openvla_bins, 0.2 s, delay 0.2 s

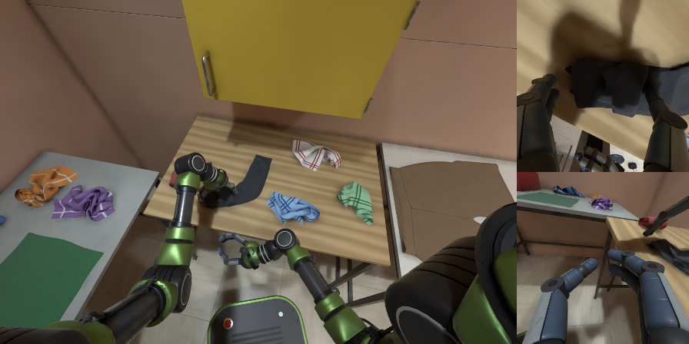R -130 261 790, -92 -16 37, 29 -90 33, 14, tips 0 -16 145, 12 15 147, -12 15 147. L -162 98 898, -6 60 80, 95 -22 24, 126, tips 0 72 146, 12 -73 147, -12 -72 147. Base. Head -9 54. Camera 1595, 0 -58 -81

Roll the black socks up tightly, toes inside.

128 128 128 128 128 128 28 128 128 128 128 128 128 128 128 128 130 126 127 126 125 131 245 128 123 129 128 130 129 128 130 129 128 128 128 128 128
